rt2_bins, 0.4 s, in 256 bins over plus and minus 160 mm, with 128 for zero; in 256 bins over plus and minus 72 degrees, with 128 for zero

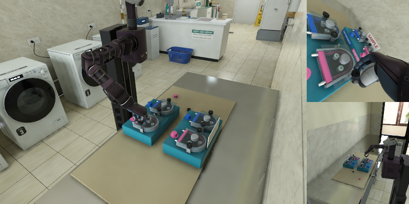R 367 -559 133, 1 -4 -100, 94 35 0, 17, tips 12 24 104, 20 54 105, 5 54 105, -9 36 47, -18 35 43. Base. Camera 718 -1154 691, -36 76 -55, 92 40 -5

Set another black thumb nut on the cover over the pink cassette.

0 128 128 126 128 128 128 247 128 128 128 128 128 128 128 128 128 128 128 128 128 128 128 128 128 128
